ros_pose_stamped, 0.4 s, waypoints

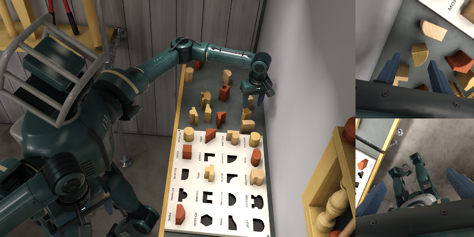R 290 -218 367, 0 0 -100, -35 -94 0, 110. L 404 592 110, 0 -1 -100, -75 -66 0, 51. Base. Camera 649 -426 1124, -34 58 -74, 86 51 1
right_pose: {position: {x: 0.2903, y: -0.2185, z: 0.3673}, orientation: {x: 0.984, y: -0.175, z: 0.000, w: 0.001}}
right_gripper: {position: 0.1100}
left_pose: {position: {x: 0.4044, y: 0.5916, z: 0.1103}, orientation: {x: 0.911, y: -0.412, z: 0.002, w: 0.003}}
left_gripper: {position: 0.0514}
base: {forward: 0.0000, left: 0.0000, turn_left: 0.000}

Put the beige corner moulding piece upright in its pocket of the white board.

right_pose: {position: {x: 0.2903, y: -0.2184, z: 0.3672}, orientation: {x: 0.984, y: -0.175, z: 0.000, w: 0.001}}
left_pose: {position: {x: 0.3671, y: 0.6622, z: 0.0950}, orientation: {x: 0.926, y: -0.377, z: 0.002, w: -0.001}}
base: {forward: -0.0001, left: 0.0002, turn_left: 0.000}
